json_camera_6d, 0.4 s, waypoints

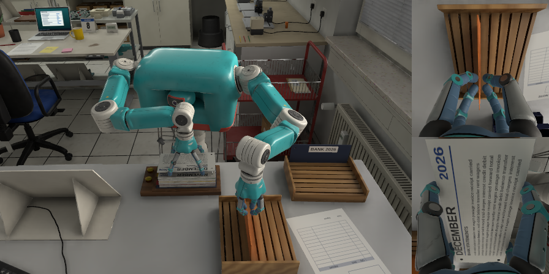R -71 100 1154, 2 82 58, 71 -42 57, 126, tips 0 -82 117, 81 0 118, 0 81 117, -83 0 117. L 127 213 909, 2 82 57, 71 -42 57, 16, tips 0 15 123, 15 0 123, 0 -15 123, -14 0 123. Base. Camera 1583, -2 -82 -57
{"right": {"position": [-0.071, 0.100, 1.154], "rotation": [-0.707, -0.395, 0.587, 0.707, -0.421, 0.569], "gripper": 0.126, "thumb": [0.000, -0.082, 0.117], "index": [0.081, 0.000, 0.118], "middle": [0.000, 0.081, 0.117], "ring": [-0.083, 0.000, 0.117]}, "left": {"position": [0.127, 0.213, 0.909], "rotation": [-0.701, -0.394, 0.594, 0.713, -0.416, 0.565], "gripper": 0.016, "thumb": [0.000, 0.015, 0.123], "index": [0.015, 0.000, 0.123], "middle": [0.000, -0.015, 0.123], "ring": [-0.014, 0.000, 0.123]}, "base": [0.000, 0.000, 0.000]}

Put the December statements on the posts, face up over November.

{"right": {"position": [-0.071, 0.100, 1.155], "rotation": [-0.707, -0.395, 0.587, 0.707, -0.421, 0.569], "gripper": 0.126, "thumb": [-0.001, -0.071, 0.122], "index": [0.067, -0.003, 0.123], "middle": [-0.001, 0.070, 0.122], "ring": [-0.068, -0.003, 0.123]}, "left": {"position": [0.127, 0.215, 0.910], "rotation": [-0.707, -0.392, 0.589, 0.707, -0.418, 0.571], "gripper": 0.016, "thumb": [0.000, 0.015, 0.123], "index": [0.015, 0.000, 0.123], "middle": [0.000, -0.015, 0.123], "ring": [-0.014, 0.000, 0.123]}, "base": [0.000, 0.000, 0.000]}
